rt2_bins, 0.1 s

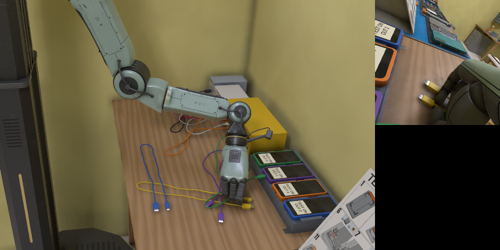R 527 -294 -3, 7 -11 -99, -41 -91 8, 1, tips 23 41 127, 24 72 129, 8 52 86, -13 49 75. Base. Camera 127 -1262 830, 20 85 -49, 98 -20 5

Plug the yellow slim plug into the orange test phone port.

0 128 128 128 128 128 128 216 128 126 128 128 128 128 128 128 129 128 128 128 128 128 128
